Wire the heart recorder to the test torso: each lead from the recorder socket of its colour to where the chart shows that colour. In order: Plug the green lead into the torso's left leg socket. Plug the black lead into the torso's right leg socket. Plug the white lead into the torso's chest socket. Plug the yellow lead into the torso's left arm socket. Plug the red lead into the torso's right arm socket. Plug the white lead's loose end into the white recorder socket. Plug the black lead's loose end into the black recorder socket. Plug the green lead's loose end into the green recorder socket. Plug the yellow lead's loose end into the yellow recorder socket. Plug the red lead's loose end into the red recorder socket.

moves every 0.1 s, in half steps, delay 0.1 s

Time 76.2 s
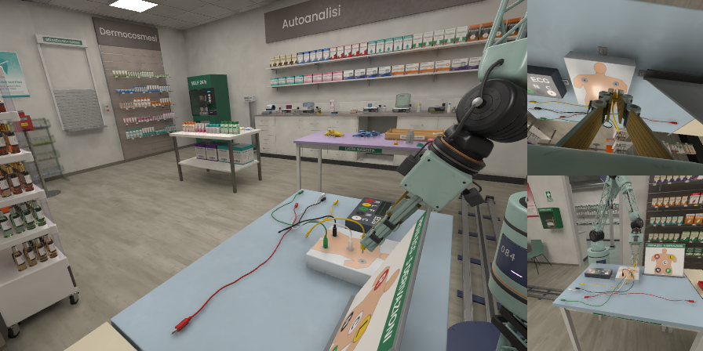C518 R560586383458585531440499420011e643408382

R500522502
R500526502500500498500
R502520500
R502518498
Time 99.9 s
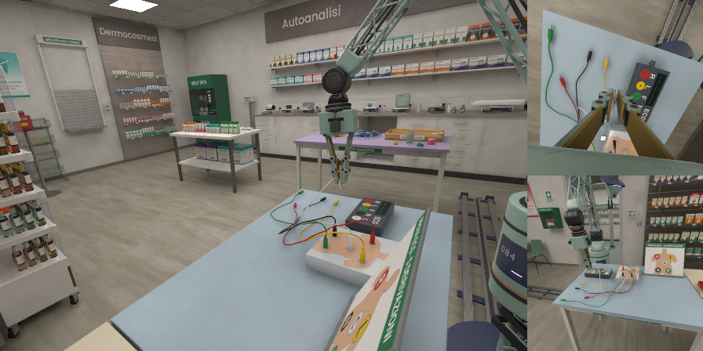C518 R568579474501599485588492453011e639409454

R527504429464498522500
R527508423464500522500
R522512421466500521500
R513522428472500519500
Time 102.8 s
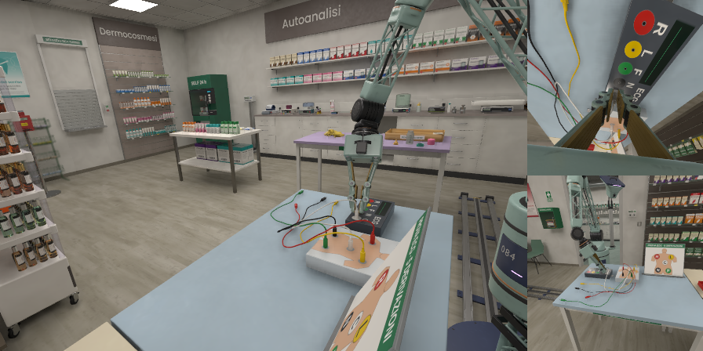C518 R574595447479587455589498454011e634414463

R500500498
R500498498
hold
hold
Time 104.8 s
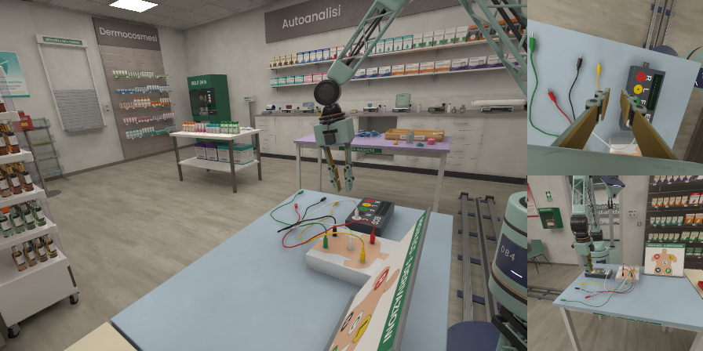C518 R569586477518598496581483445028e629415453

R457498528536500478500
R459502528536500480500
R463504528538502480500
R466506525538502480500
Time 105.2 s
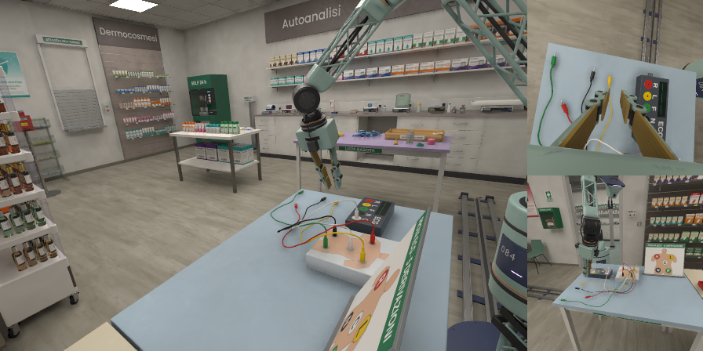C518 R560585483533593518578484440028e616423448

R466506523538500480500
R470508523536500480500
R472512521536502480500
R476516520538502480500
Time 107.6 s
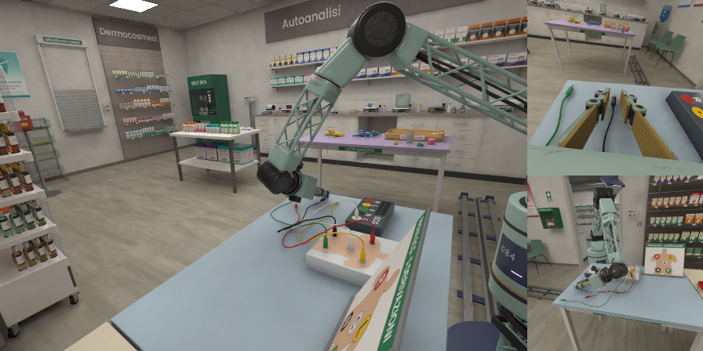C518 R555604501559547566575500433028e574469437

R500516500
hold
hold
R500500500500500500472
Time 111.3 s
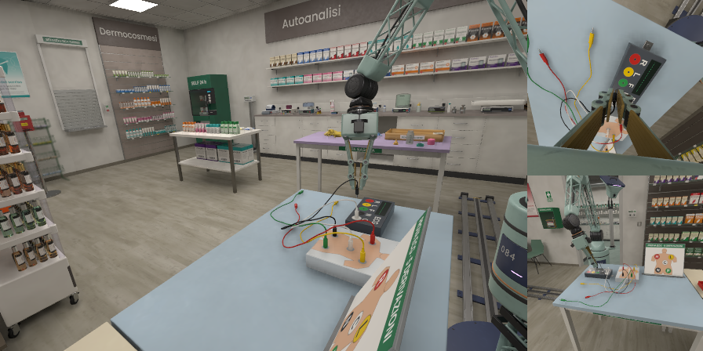C518 R579581462487593465593499462011e648406458

R500526462487498507500
R500520476
R499512488
R497508494
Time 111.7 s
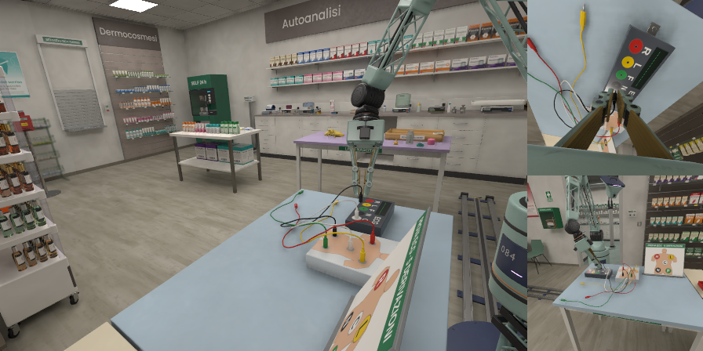C518 R579585456483589458593500463011e645408461

hold
R500502498
hold
R500500500
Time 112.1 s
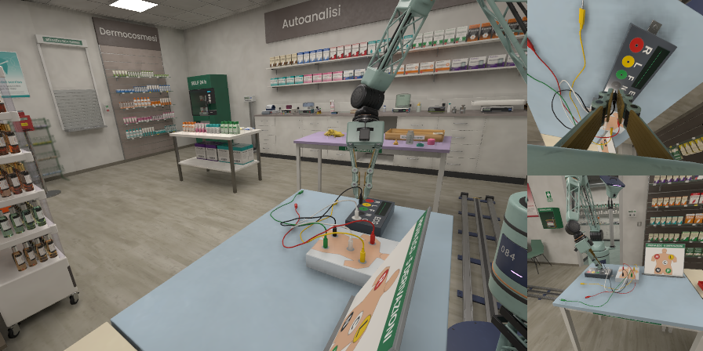C518 R579586455483589457593500463011e644408461

hold
R500502500
R500512500504500500500
R502520500506502499500
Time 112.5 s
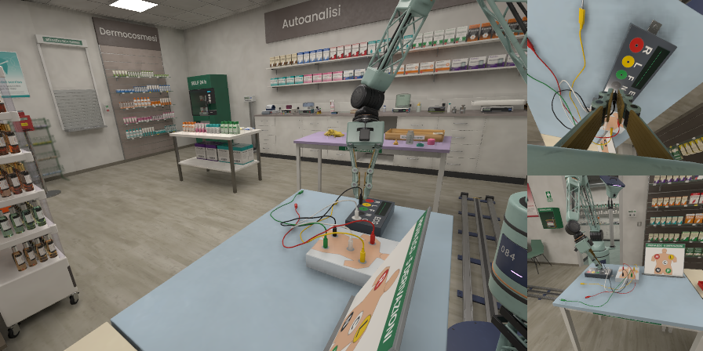C518 R579587455483589458593500463011e644409461

R502522500
R500520500502500500500
R500518500
R500518500
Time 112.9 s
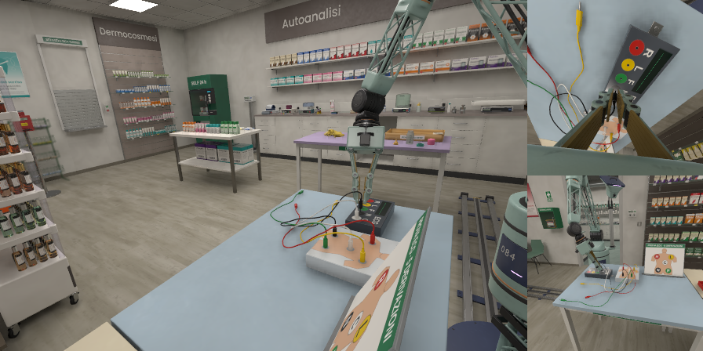C518 R579591455483590460593501463011e642410462

hold
hold
hold
R500510500
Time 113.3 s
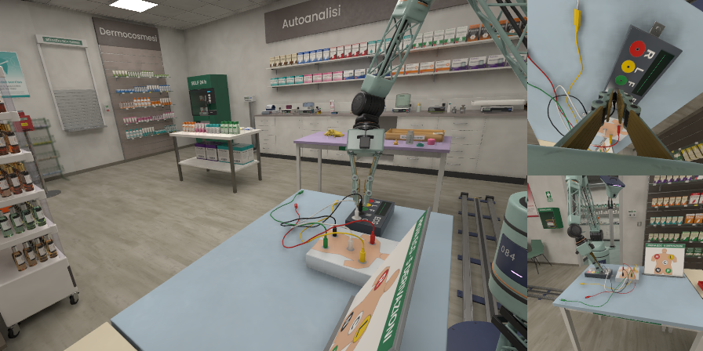C518 R579593455483590460593501463011e640411463

R500518502
R500526502
R500524500
R500520500
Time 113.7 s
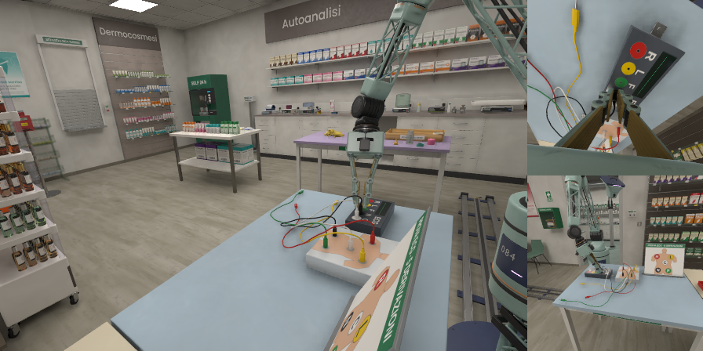C518 R579595455483589459593501463011e638413464

hold
hold
R498508498
R500500498
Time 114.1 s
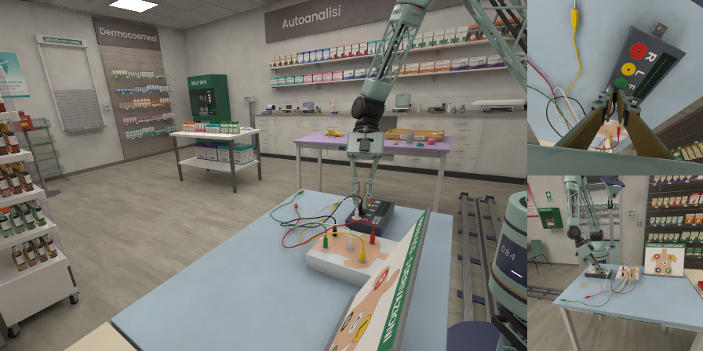C518 R579595455483589458593501463011e637413465

R500498498
hold
hold
R498498500500500500513
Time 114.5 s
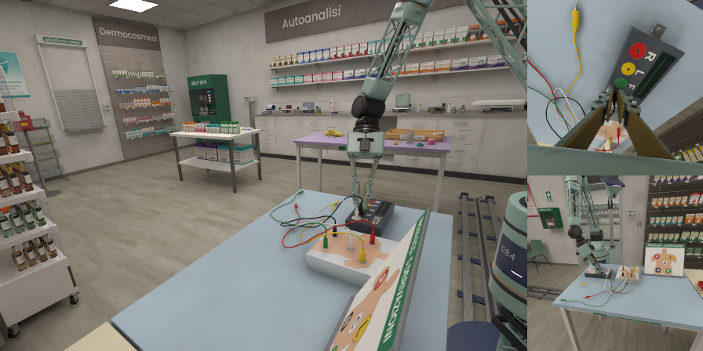C518 R579595455483590460593501463011e638412464

hold
R500500500
R500502500
R503490506500500500504
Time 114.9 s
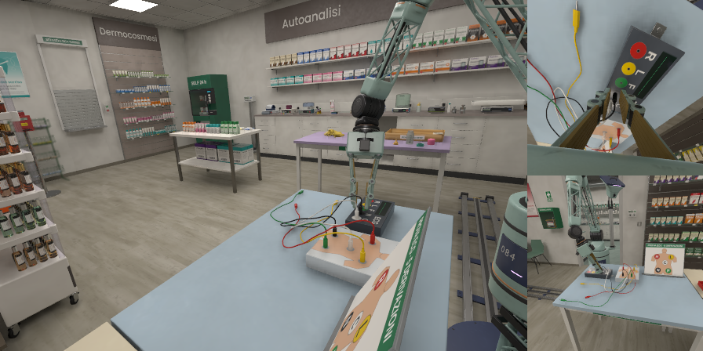C518 R579595455483590461593501463024e638412463

R506466518
R512458543508502495500
R513470575519504486500
R503492592528504479500
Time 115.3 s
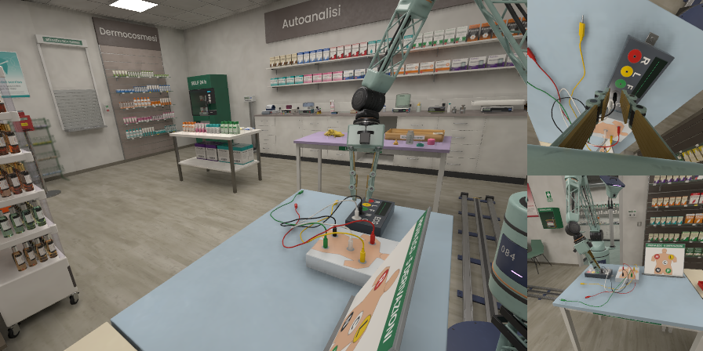C518 R581589461484592464592501462028e643409462

R486504598534504479500
R463510590536504476500
R446508580538502474500
R434504567537502472500
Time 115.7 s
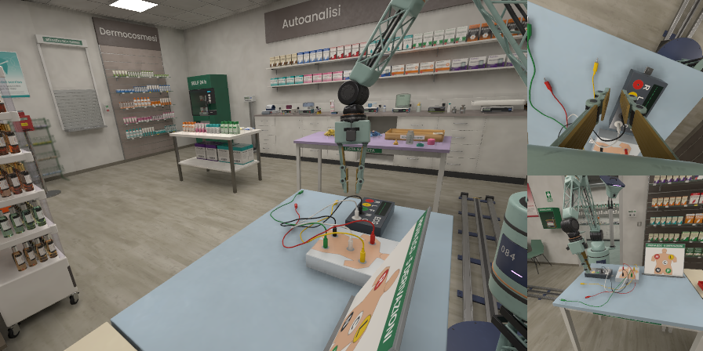C518 R577589480498599483591495458028e641410461

R431502557538504474500
R429500553538504476500
R431502549538504478500
R430502547540504478500
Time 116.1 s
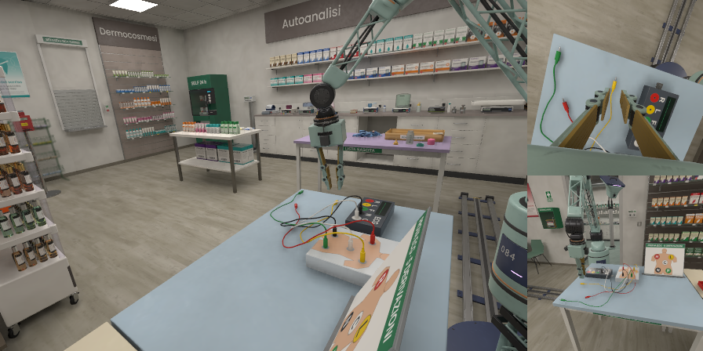C518 R564589492516598505588488454028e626418458

R434502545542504480500
R436502543542504482500
R440502540540504482500
R439506538540502482500
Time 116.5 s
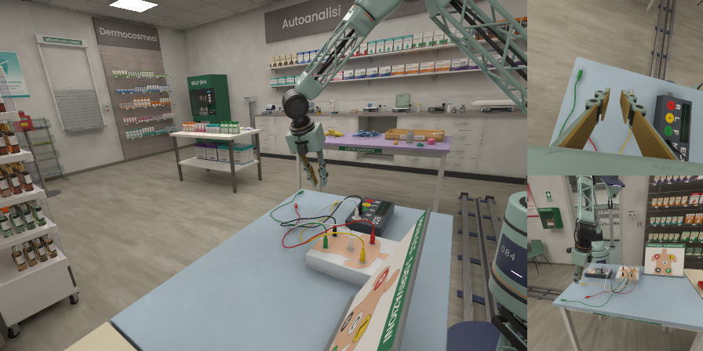C518 R551589501531591528584487448028e609430453

R441506538542502482500
R445506536542502482500
R449508537542502482500
R453510537542502482500
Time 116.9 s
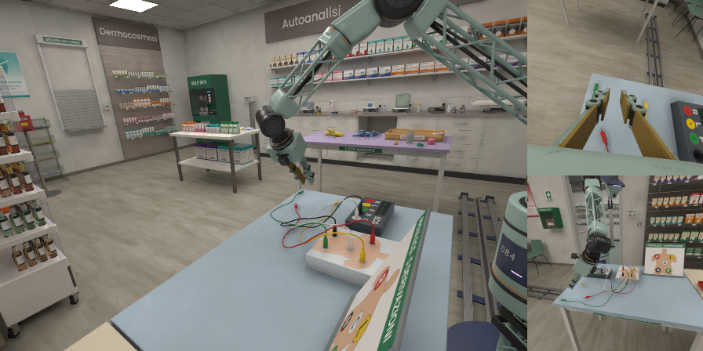C518 R539589509544576548581490442028e592446449

R459512534543502484500
R469514531539500486500
R479516528535498488500
R488520523527498491500
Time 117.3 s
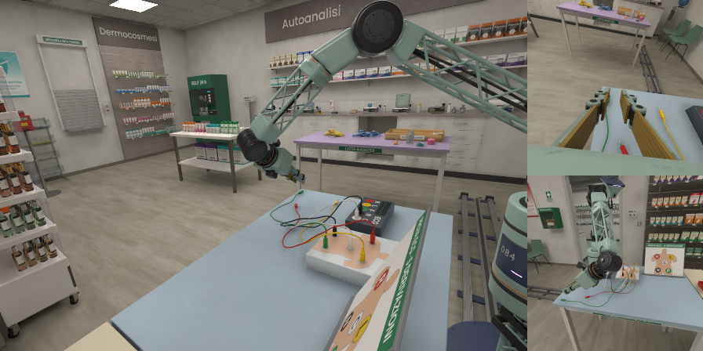C518 R532591516552557563578497438028e578465446

R496522519518498494500
R501520514510498495500
R505514510
hold
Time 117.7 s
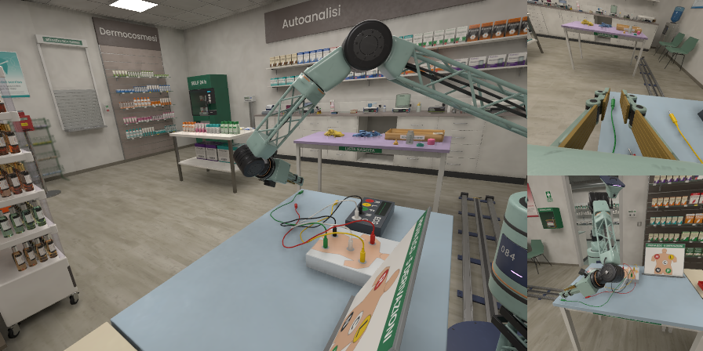C518 R531595520555547569578500438028e572475446

hold
hold
hold
hold
R507512509500496500500
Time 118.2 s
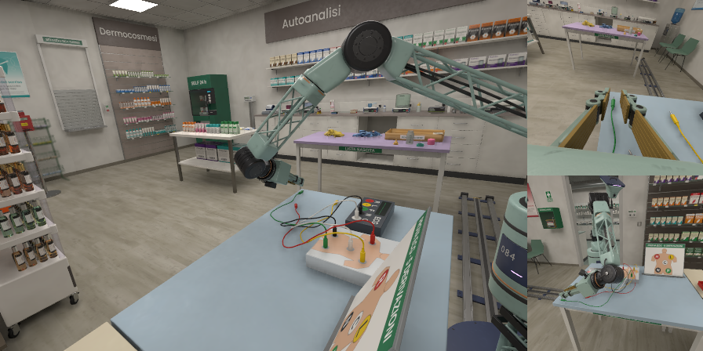C518 R532595520554547570579500439028e572476446

R514524519502494500500
R516536519502494500500
R509538511500494500500
R502536504
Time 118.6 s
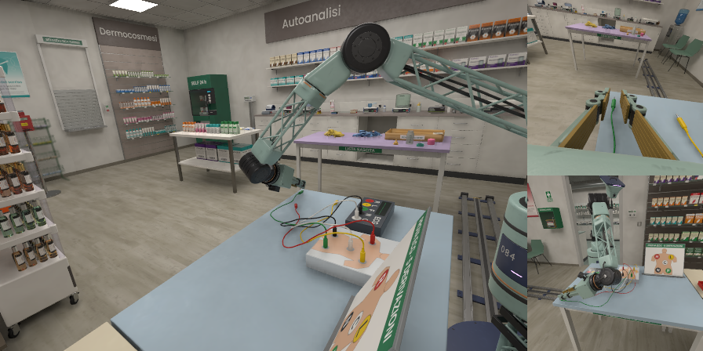C518 R534600523552546572581500441028e572477447

R502532502
R500526500
R500516500
hold
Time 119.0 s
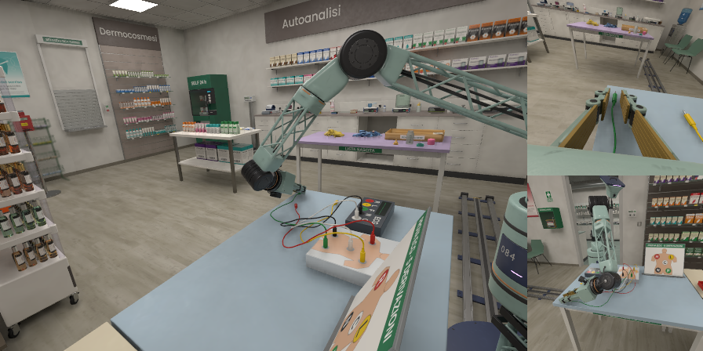C518 R534607524551546572582500442028e570480448

hold
R500500500500500502472
hold
hold
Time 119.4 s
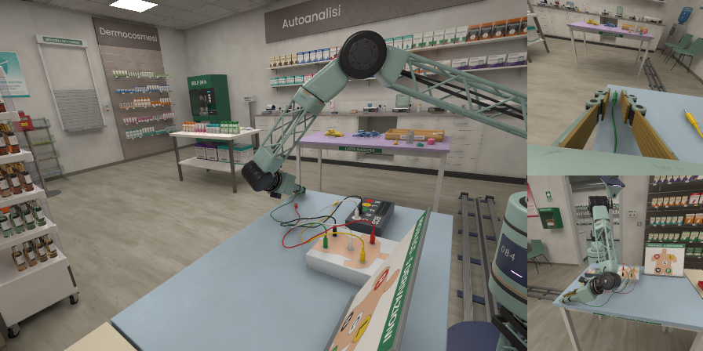C518 R534607524551547572582501442023e570481448

hold
hold
hold
hold
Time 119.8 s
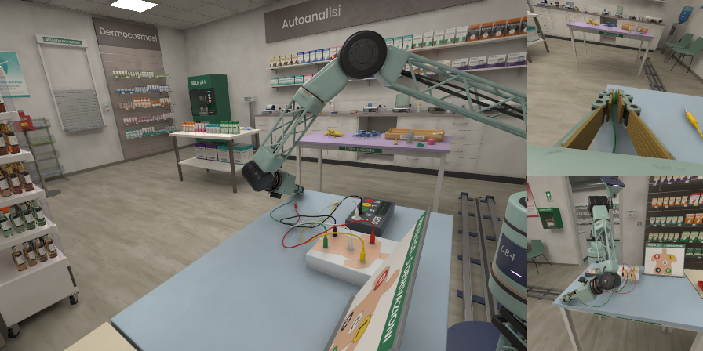C518 R534607524551547572582501442011e570481448

hold
R500480500498500500500
R504460498494500501500
R515448488482500506500
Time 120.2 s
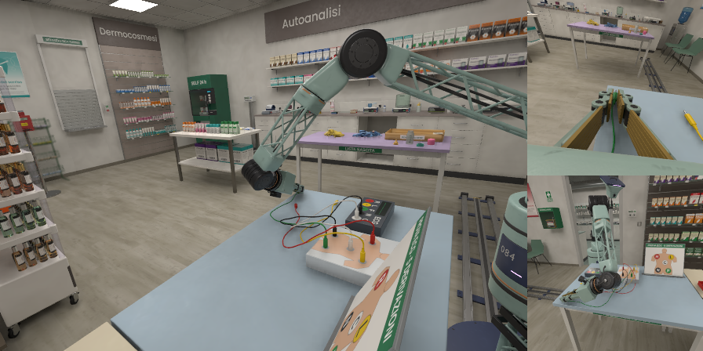C518 R534605524551547572582500442011e570480448

R524454480471500511500
R531464473463498514500
R531474469461498514500
R535480466461500514500
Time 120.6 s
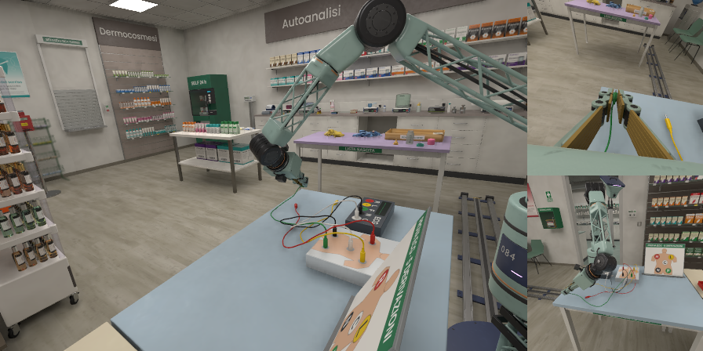C518 R539596519545563563583496445011e581462448

R535480464461500516500
R538480462459498516500
R540480462459498516500
R542480462459498516500
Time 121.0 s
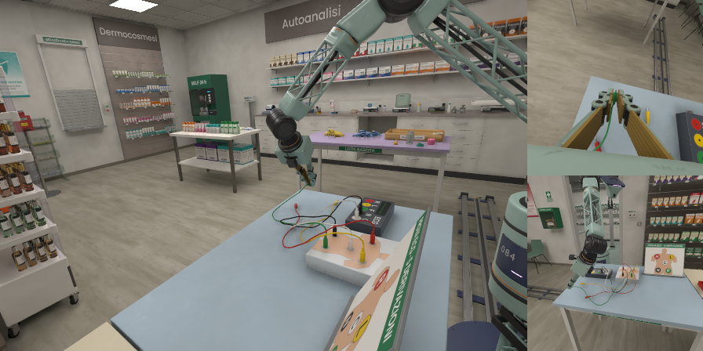C518 R547592512536581547586492449011e595443451

R544480459462498518500
R546480457462498518500
R548480457462498518500
R550480455462496518500
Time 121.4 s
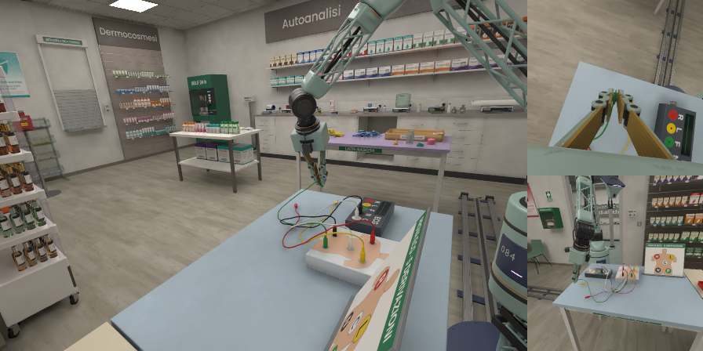C518 R556588503523594526588491454011e613427454

R552480453462496518500
R551480451462496520500
R553482450462498520500
R555482446464498520500
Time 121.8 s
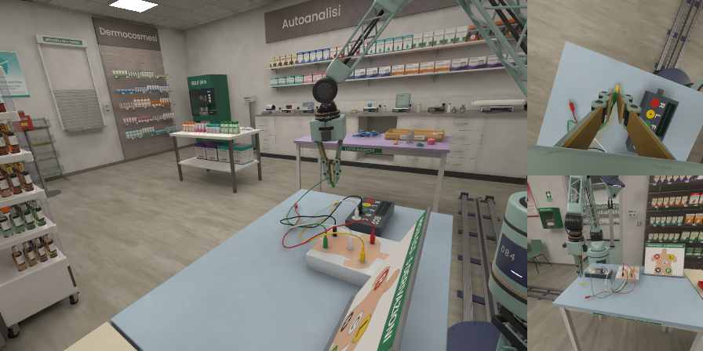C518 R566584493509599504591493459011e630415456

R555484444464496520500
R553486443464496520500
R552490441464496522500
R550496435464498524500
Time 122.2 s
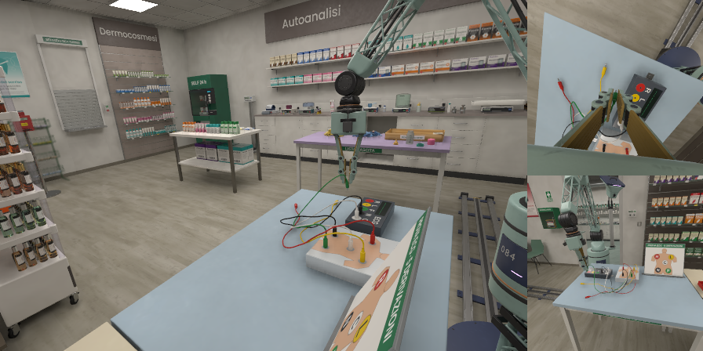C518 R577581481494598482593499462011e645407459

R547502431466498523500
R532512437472498519500
R519522446479498512500
R506526461486500505500
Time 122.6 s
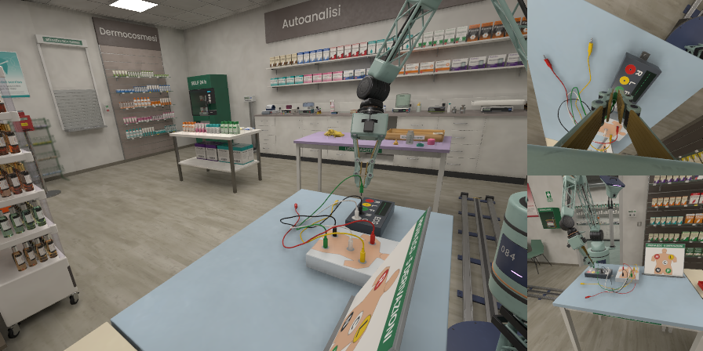C518 R585582468480591464593506463011e654404463

R500522476
R499514488
R499508494
hold
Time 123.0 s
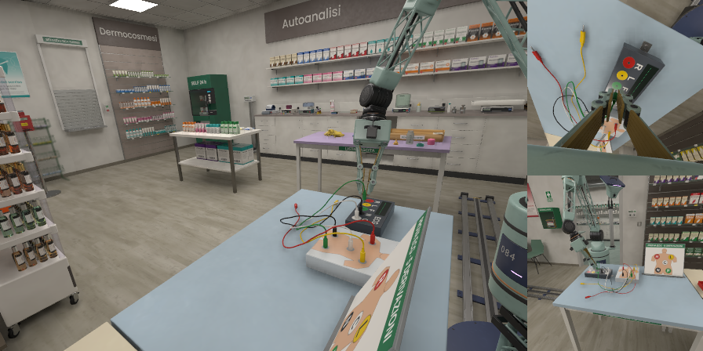C518 R585586463479589460593506463011e650407465

hold
hold
R498508500502500500500
R496518498506500497500
R498522498
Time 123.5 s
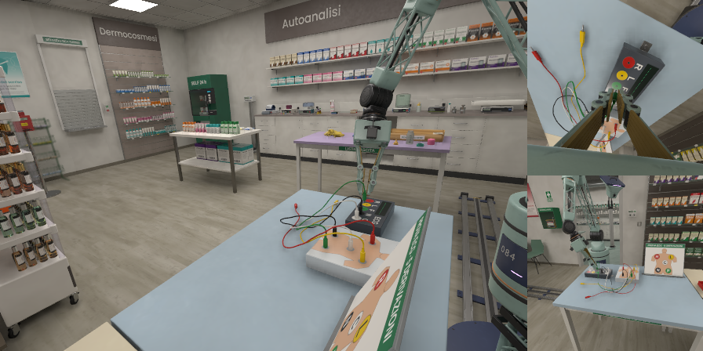C518 R585587463479589460593506463011e649407465

R500520498
R500518500
R500518500
R500512500
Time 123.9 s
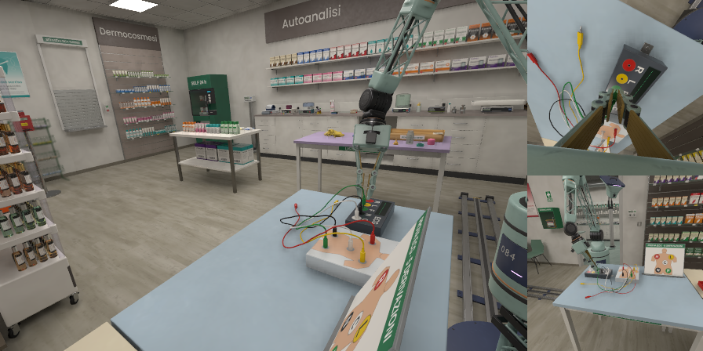C518 R585591463480590462593505463011e646409466

hold
hold
R500510500
R500520500
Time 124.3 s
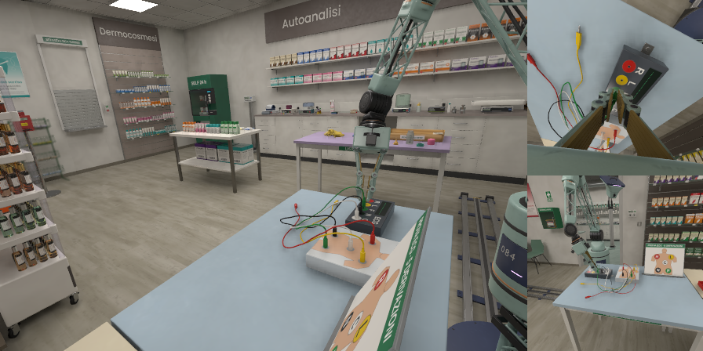C518 R585592463480590462593505463011e645410467

R500526500
R500526500
R500526500
hold
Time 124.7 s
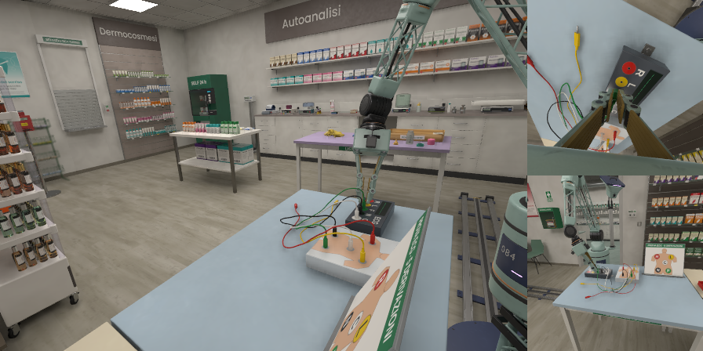C518 R585595463479590461593506463011e643411469

hold
R498508498
R498500498
R498498498
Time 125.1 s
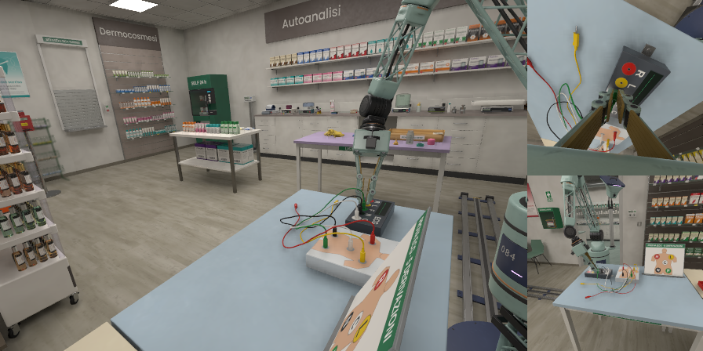C518 R585595463479589461593505463011e643412469

hold
R500498500
hold
R500498500500500500513
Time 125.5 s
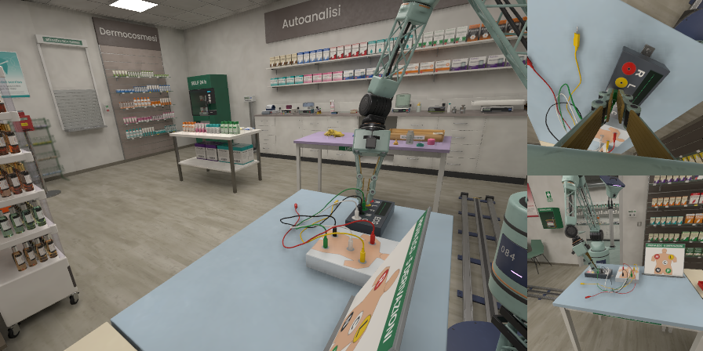C518 R585595463480590462593505463011e643411468

R498500500
hold
hold
hold
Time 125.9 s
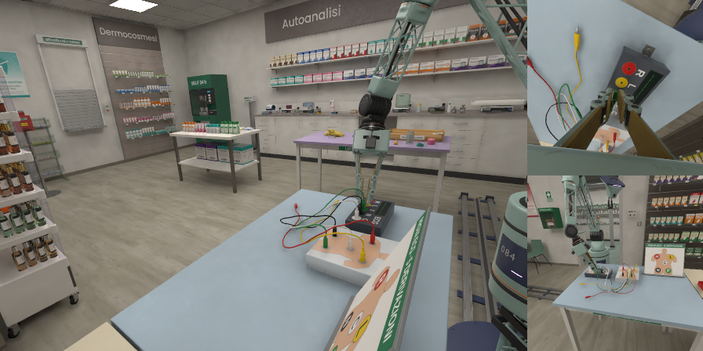C518 R585595463480591463593505463020e643411468

hold
R502496502500500500504
R505478512
R511460527502500498500
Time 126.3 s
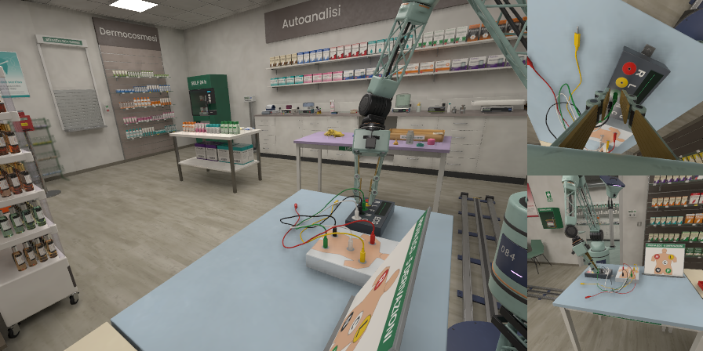C518 R585595463480590462593505463028e643411468

R514458555513502491500
R512472577522504484500
R498488583530506479500
R485498576534506477500
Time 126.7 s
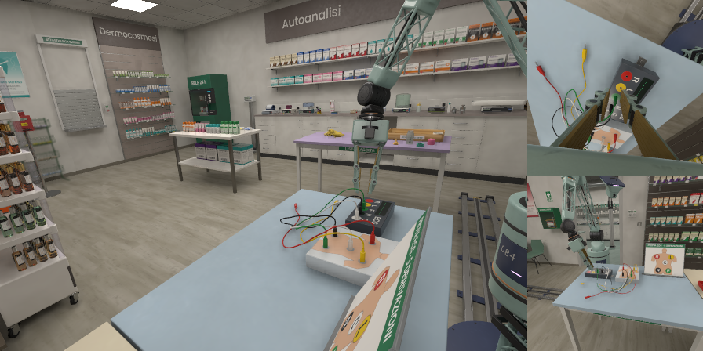C518 R588587473484594469592503462028e651406465

R471500553534504475500
R466496540534502475500
R463492528536502474500
R464492522538504474500
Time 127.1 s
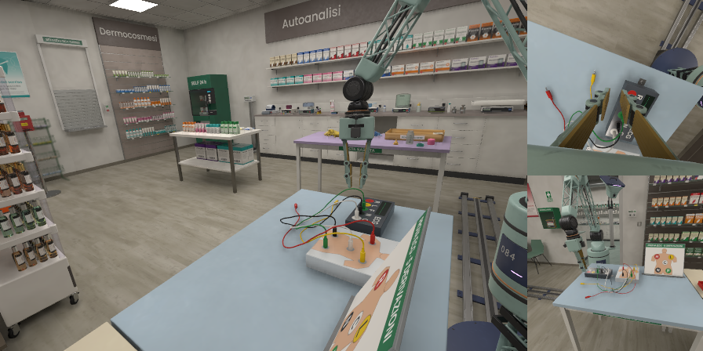C518 R583586485499599489591496459028e645407460

R464494520538504474500
R462496518538504476500
R463498514538504478500
R465500510540504478500
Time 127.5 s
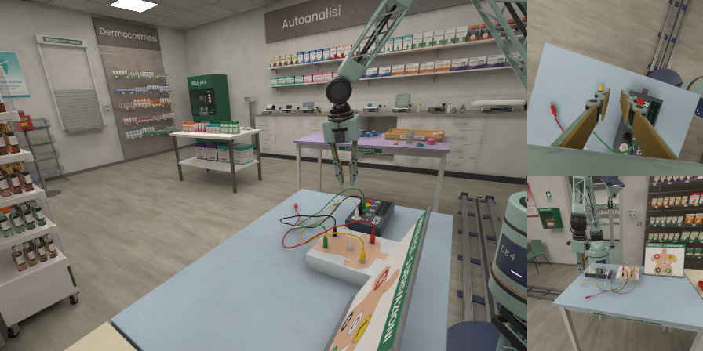C518 R576584490517598512589490455028e633412452

R469500507540504480500
R467500507540502482500
R471502507540502482500
R473506507540504482500
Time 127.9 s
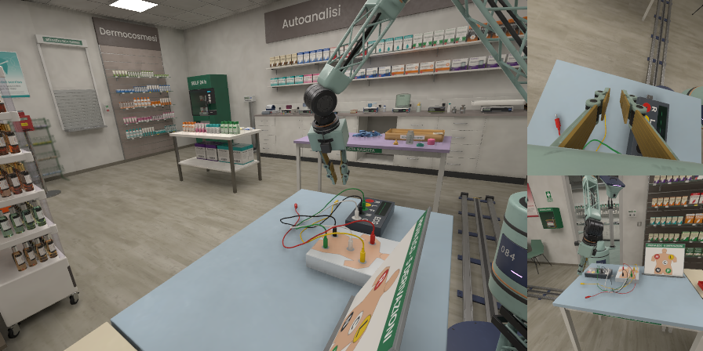C518 R570584492531588535586490449028e618420444

R476512500540504482500
R479518492540504482500
R480524478540500482500
R483530468541498484500
